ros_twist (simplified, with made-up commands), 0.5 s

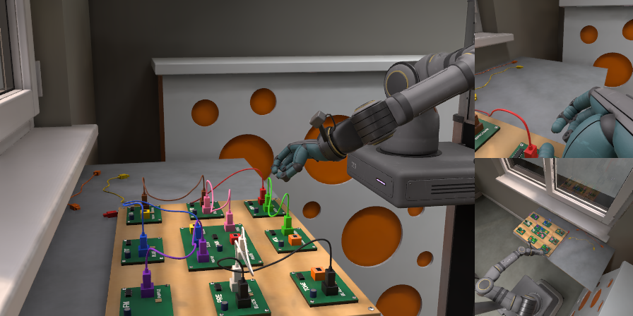R 430 192 876, 71 0 -71, 7 -99 7, 8, tips 15 25 90, 15 54 92, 5 36 62. Base. Camera 660 1149 1133, -16 -96 -22, -99 16 -1

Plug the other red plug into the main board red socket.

twist: {linear: {x: 0.000, y: 0.000, z: 0.097}, angular: {x: 0.00, y: 0.00, z: 0.00}}
gripper: {position: 0.008}
thumb: {thumb_x: 0.000, thumb_y: 0.000, thumb_z: 0.000}
index: {index_x: 0.000, index_y: 0.000, index_z: 0.000}
middle: {middle_x: 0.000, middle_y: 0.000, middle_z: 0.000}
cmd_vel: {linear: {x: 0.000, y: 0.000}, angular: {z: 0.000}}
